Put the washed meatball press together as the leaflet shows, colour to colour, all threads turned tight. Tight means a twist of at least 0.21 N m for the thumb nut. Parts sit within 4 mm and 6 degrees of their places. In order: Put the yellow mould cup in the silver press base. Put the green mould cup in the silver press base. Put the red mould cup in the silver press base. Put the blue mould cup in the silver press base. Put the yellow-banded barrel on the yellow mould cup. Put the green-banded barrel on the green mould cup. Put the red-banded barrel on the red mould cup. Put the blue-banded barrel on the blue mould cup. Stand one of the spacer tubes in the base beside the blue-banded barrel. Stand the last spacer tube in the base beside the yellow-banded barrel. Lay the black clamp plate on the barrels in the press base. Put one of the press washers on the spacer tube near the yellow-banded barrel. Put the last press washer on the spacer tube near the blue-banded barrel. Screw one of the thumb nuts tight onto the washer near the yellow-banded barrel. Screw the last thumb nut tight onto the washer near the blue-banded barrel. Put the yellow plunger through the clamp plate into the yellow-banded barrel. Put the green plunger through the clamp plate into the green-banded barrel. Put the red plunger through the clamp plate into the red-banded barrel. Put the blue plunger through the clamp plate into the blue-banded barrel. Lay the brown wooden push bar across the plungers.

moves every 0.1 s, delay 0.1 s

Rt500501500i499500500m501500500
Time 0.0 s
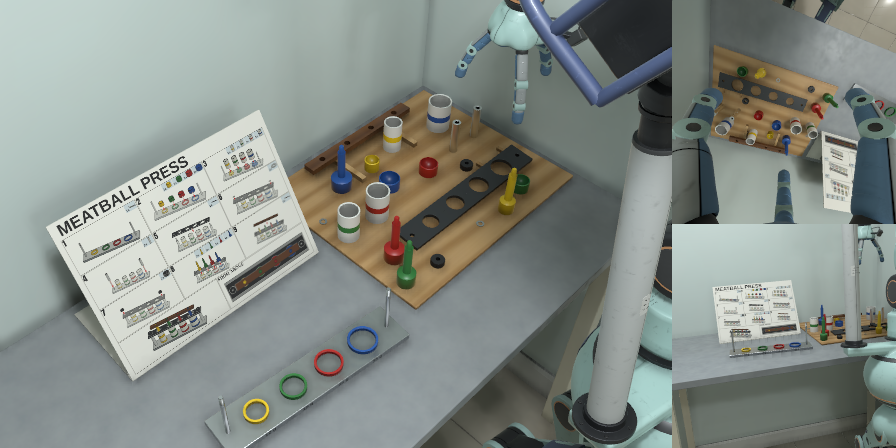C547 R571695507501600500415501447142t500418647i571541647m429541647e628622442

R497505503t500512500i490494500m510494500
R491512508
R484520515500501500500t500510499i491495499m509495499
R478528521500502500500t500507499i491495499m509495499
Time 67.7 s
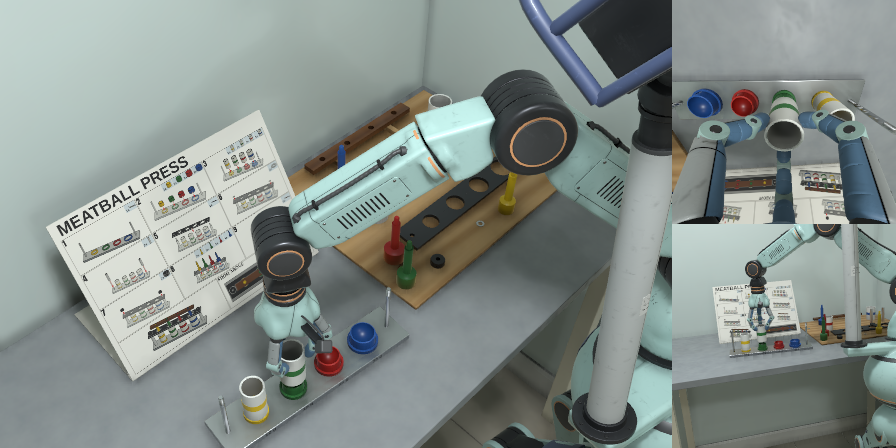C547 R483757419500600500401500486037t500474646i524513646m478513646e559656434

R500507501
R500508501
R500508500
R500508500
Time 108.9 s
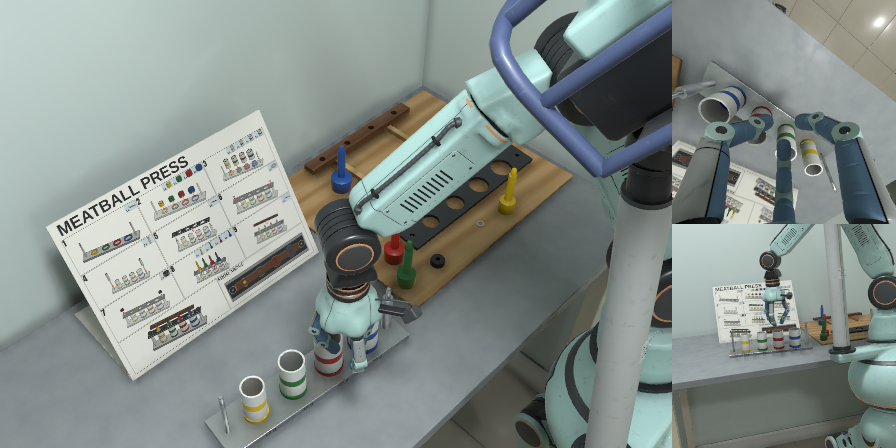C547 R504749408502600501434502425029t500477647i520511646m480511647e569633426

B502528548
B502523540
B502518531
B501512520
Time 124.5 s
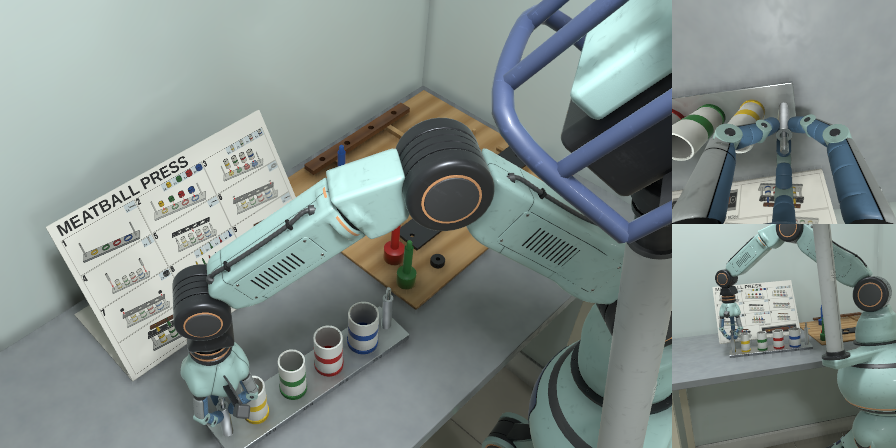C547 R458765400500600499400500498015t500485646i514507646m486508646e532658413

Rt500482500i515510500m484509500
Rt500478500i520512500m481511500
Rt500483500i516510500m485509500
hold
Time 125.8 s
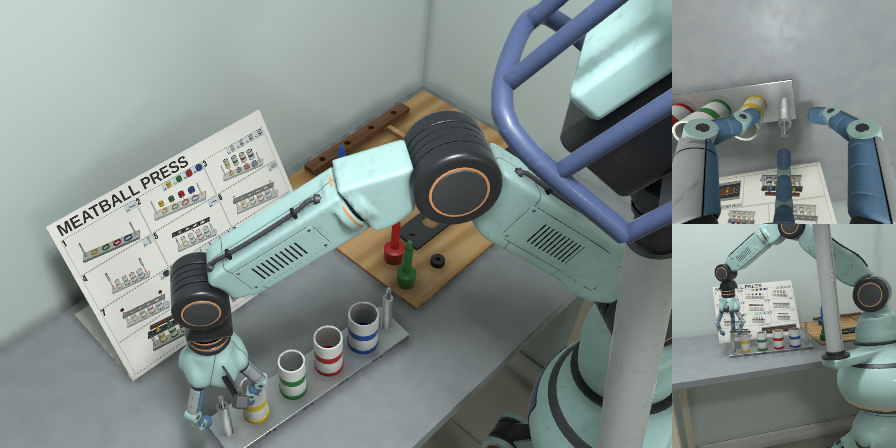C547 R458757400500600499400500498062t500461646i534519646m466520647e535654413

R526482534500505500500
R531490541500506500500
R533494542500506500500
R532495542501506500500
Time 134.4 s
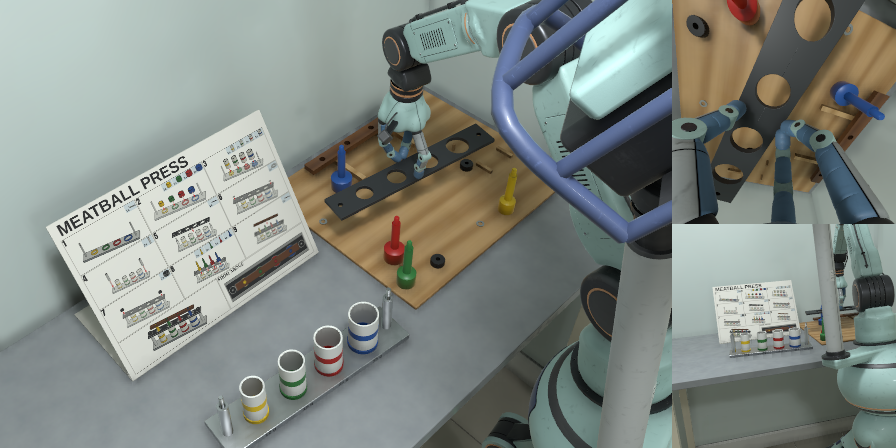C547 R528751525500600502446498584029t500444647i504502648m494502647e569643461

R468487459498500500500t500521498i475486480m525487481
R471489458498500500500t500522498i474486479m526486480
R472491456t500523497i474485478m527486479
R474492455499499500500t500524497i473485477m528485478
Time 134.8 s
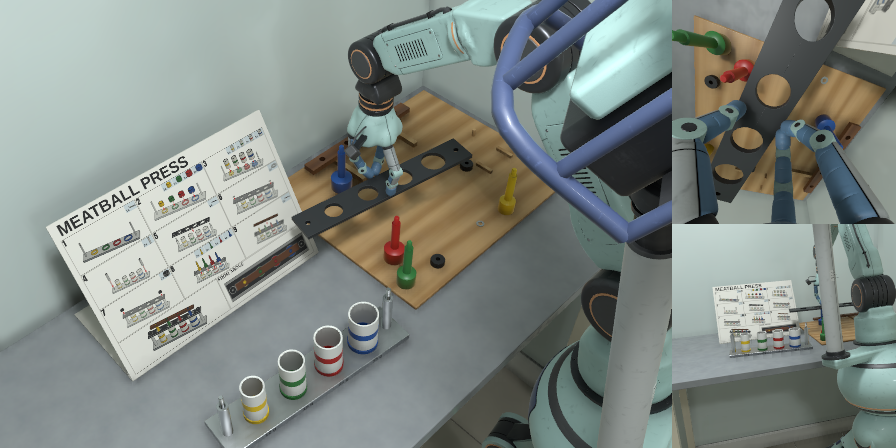C547 R515746507500600501446500584028t500444647i504502648m494502647e566639451

R475494453499498500500t500525497i472484476m528485477
R476495452499498500500t500526496i471484474m529484475
R478497452499498500500t500527496i470483473m530484474
R479498453t500528495i469483472m531484473
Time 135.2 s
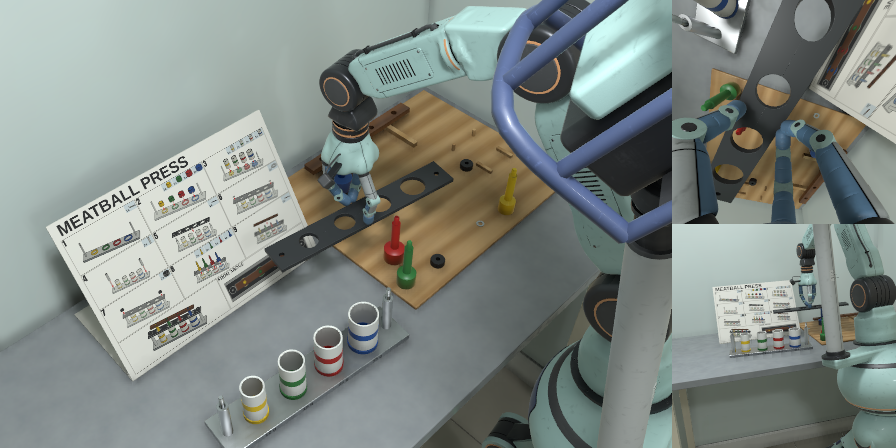C547 R506744488500600501444500583028t500444647i504502648m494502647e566636445

R480499451499498500500m531483473
R481499451i469482471
R481500451499498500500
R482501451
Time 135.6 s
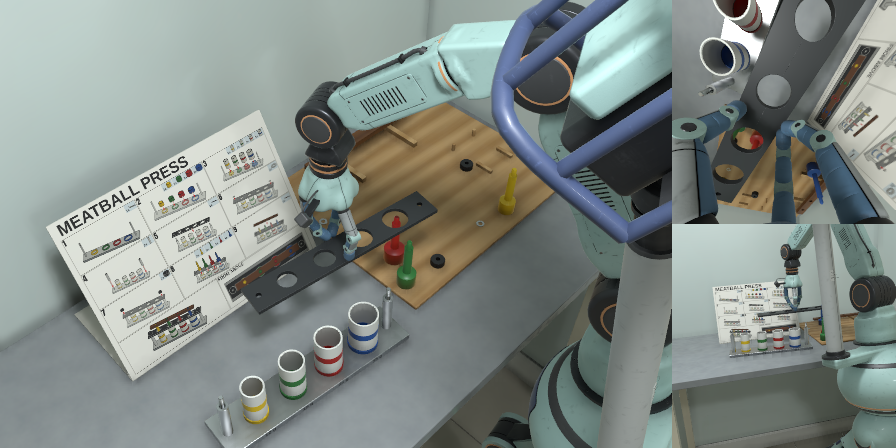C547 R497744467500600501442500582028t500445646i504502648m494503647e564634437

R482502450499498500500t500528496
R483503451
R484504454499498500500
R486505459
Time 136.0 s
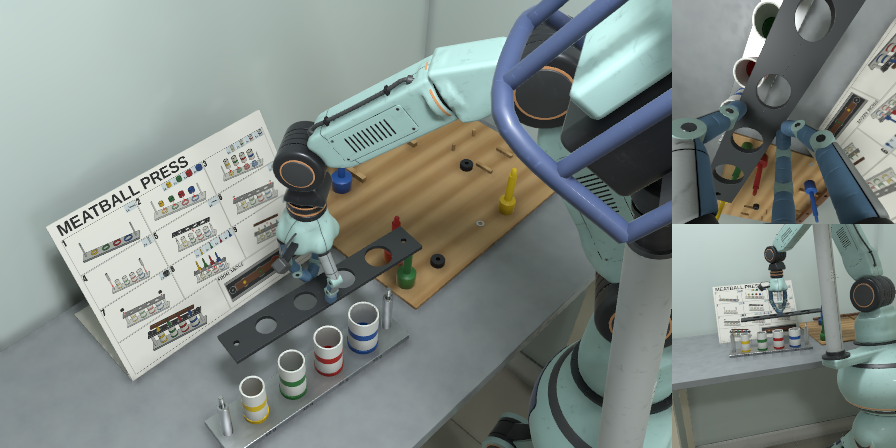C547 R489745443501600500440500580028t500445646i504502648m494503647e560635430

R488505466
R491506473499499501500
R494508482
R497508490
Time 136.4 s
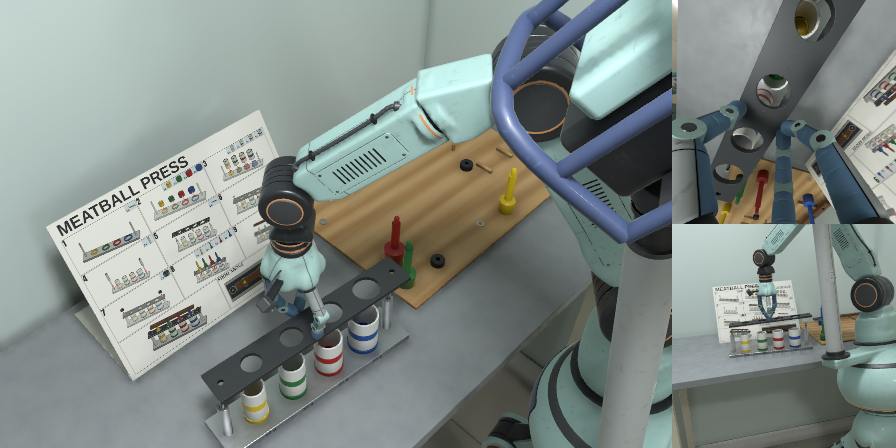C547 R485748431500600500439500579028t500445646i504502648m494503647e557636426

R498504496
hold
R500500500
hold
hold
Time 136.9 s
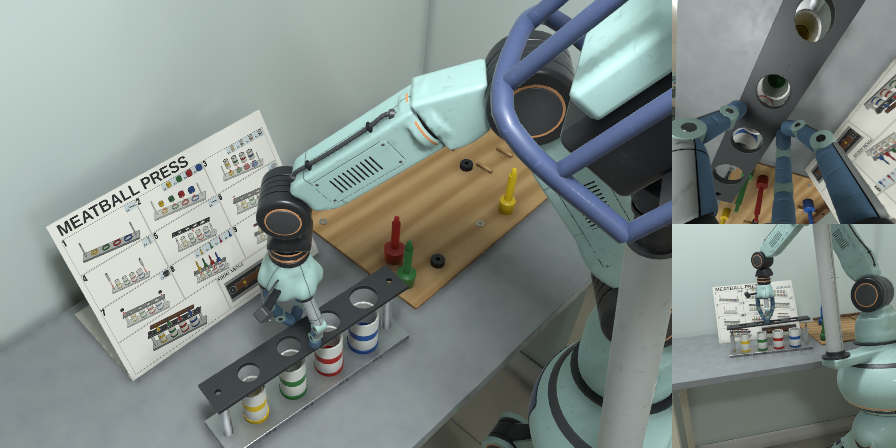C547 R484749430500600500439500579028t500445646i504502648m494503647e556637426

hold
R501501500500499501500
R502503501499499502500
R502504501499499503500
R501503501
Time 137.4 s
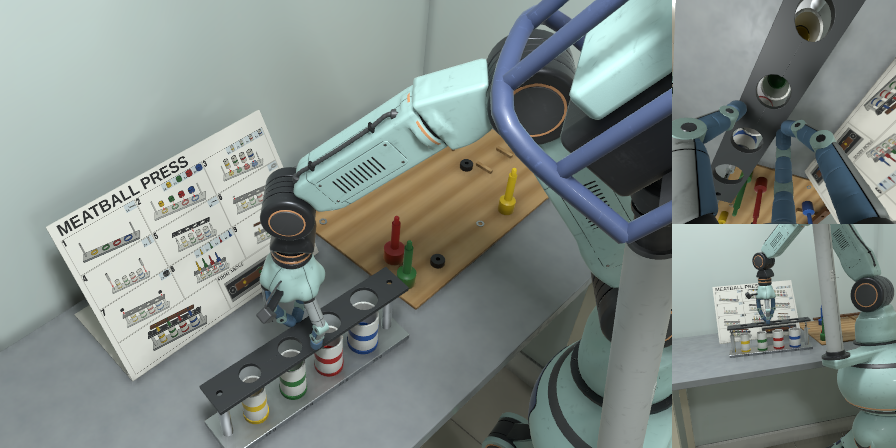C547 R485751430497600499438499578028t500445646i504502648m494503647e557636427

R500502500500500501500
R500502499
R500502499
R501502500
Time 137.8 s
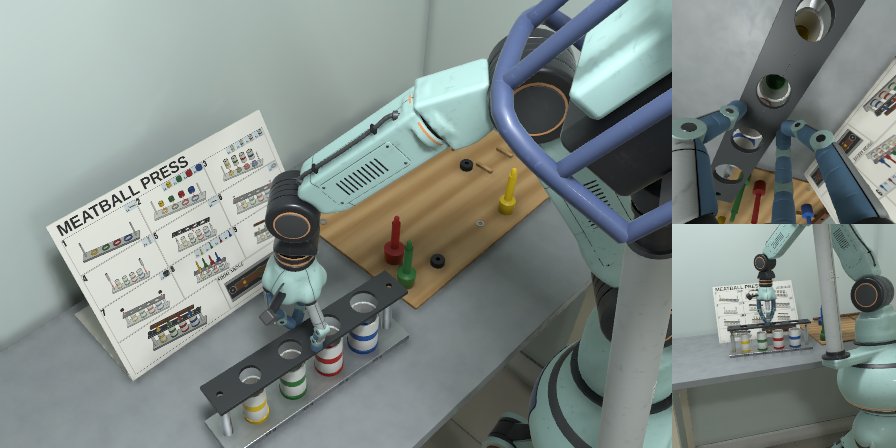C547 R485752430496600499438498578028t500445646i504502648m494503647e557637427

hold
R500501501
R500502501
R499502501
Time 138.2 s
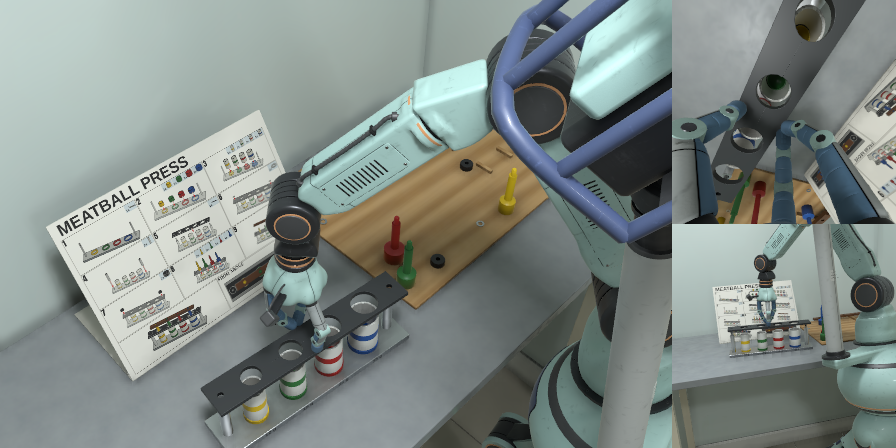C547 R485753430496600499438498578028t500445646i504502648m494503647e556637427

R500502500
hold
hold
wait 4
R499504499
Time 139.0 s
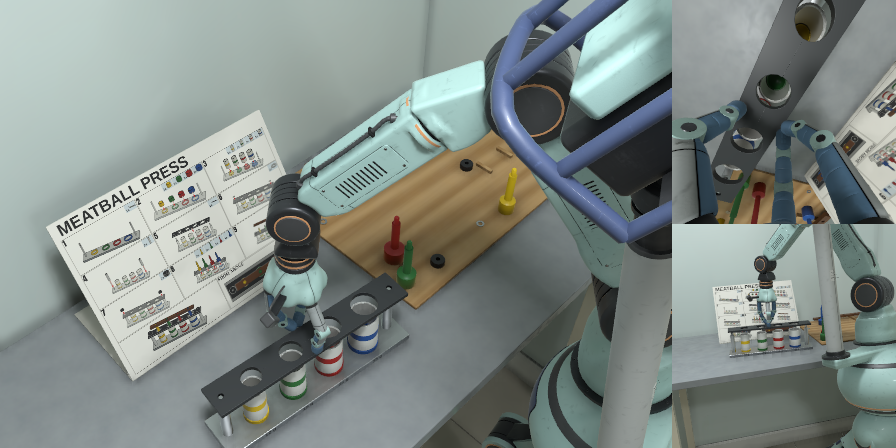C547 R485753430496600499438498578028t500445646i504502648m494503647e556637427

R499508499
R499507500
R500504501
R501502501
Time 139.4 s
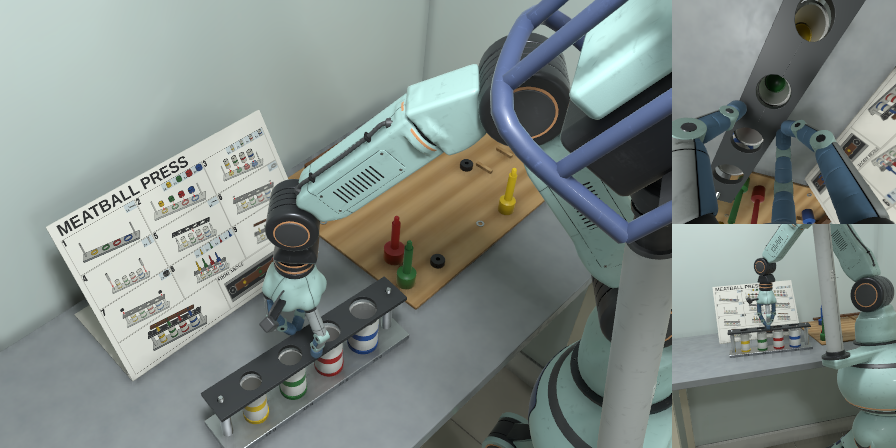C547 R484756430496600499438498578028t500445646i504502648m494503647e554638427

R501501499
R501502498
hold
R500500499
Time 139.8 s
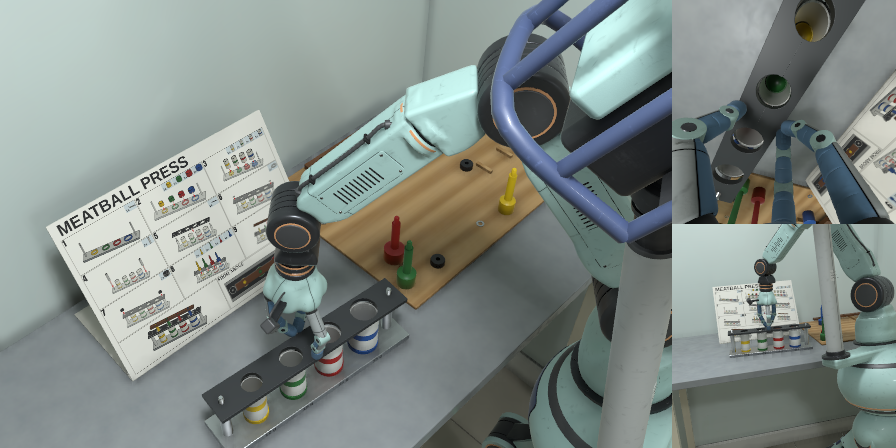C547 R485757430496600499438498578028t500445646i504502648m494503647e554638427

R499500500
R499501501
R499502501
R500502500
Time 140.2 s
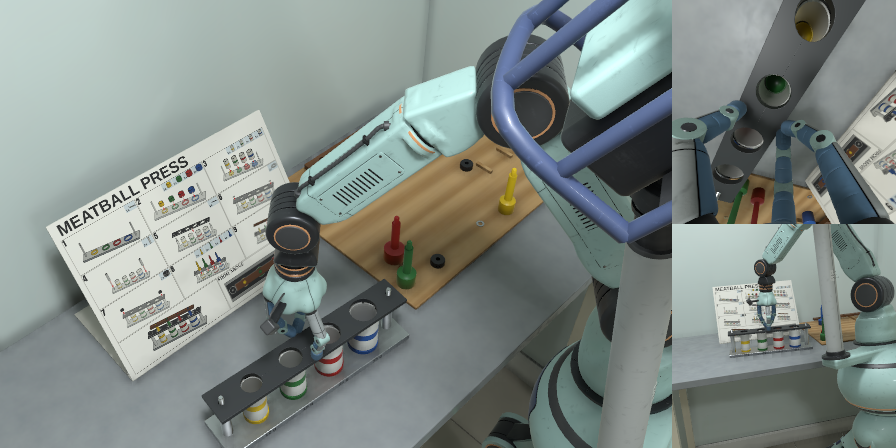C547 R485758430496600499438498578028t500445646i504502648m494503647e553639427

R500503500
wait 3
Rt500525497i478487483m523488483
Rt500510502i493496495m508496495
Rt500493504i530517507m472517507
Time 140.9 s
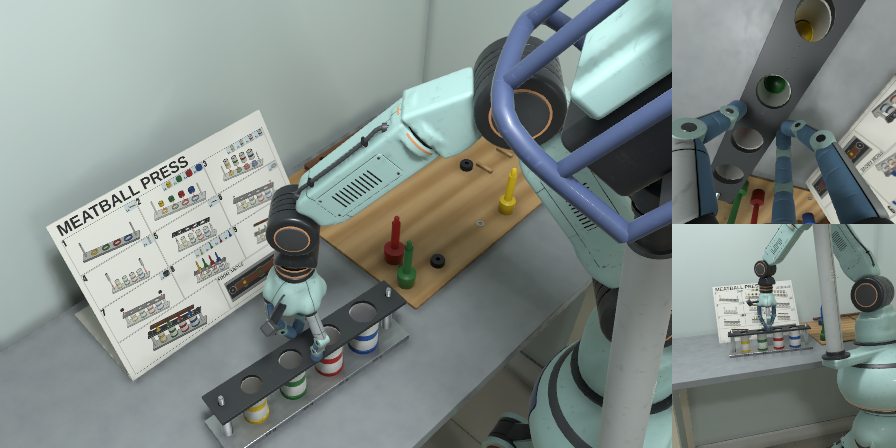C547 R485758430496600499438498578029t500445647i504503648m494503647e553639427

Rt500477501i553531503m446532503
R500501500t500474498i558534500m442534500
Rt500481497i540523495m460523495
Rt500492498i524514493m478513493
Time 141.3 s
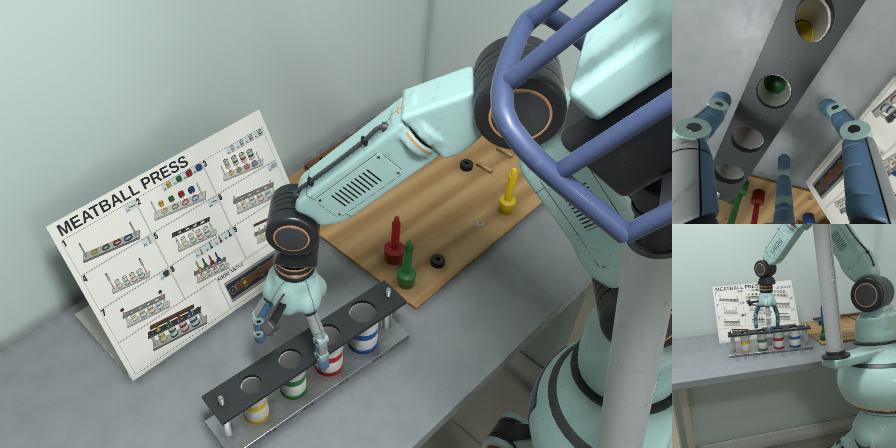C547 R485758430496600499438499578129t500422647i559534651m439535651e553639427

Rt500496499
hold
Rt500498500
Rt500498500
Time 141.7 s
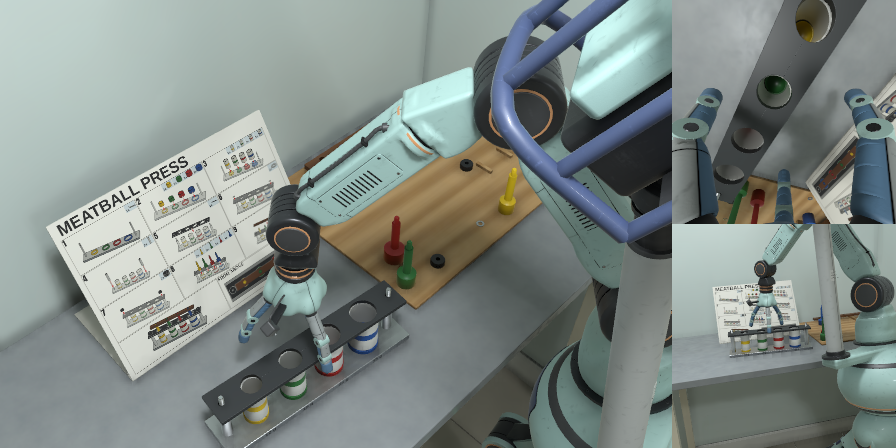C547 R485758430496600499438498578142t500417647i570541647m430541647e553639427

R500494500t500513500i490494500m510494500
R500484500
R503478508500497500500i491495499m509494499
R508479523500492500500t500507499i492495499m509495499
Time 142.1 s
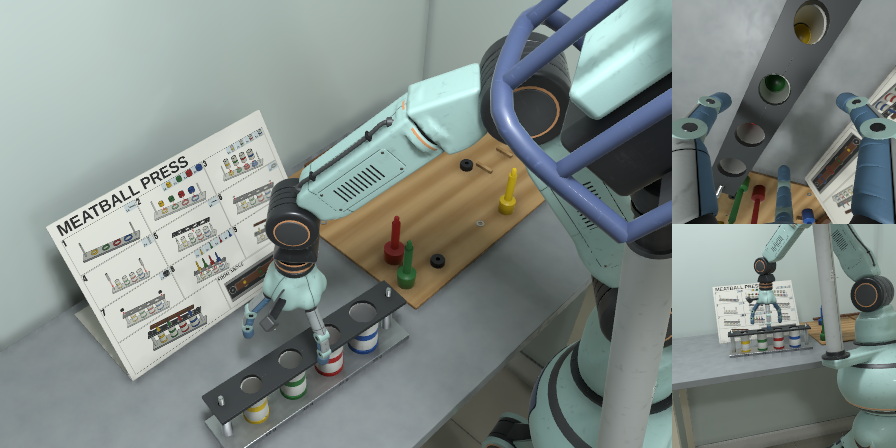C547 R485754430496600499437498578125t500429647i561536647m439535647e555638427

R513487536500486500500t500506500i491495500m510494500
R516496545500482500500t500506500i490494500m511494500
R516502546501480499500t500506500i490494500m511494500
R515503544501480499500t500507500i490494500m510494500
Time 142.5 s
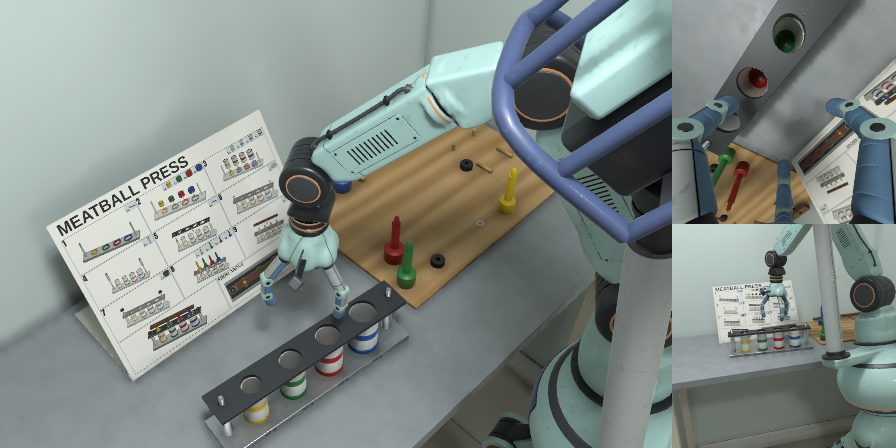C547 R491750447496600498422498562104t500437647i551530647m450529647e561635431

R513503541501480499500t500508500i490494500m511494500
R513504540501479499500t500508500i490494497m510494495
R512505538501479500500t500509500i490494493m510494492
R510505538501480500500t500509500i490494489m512493487
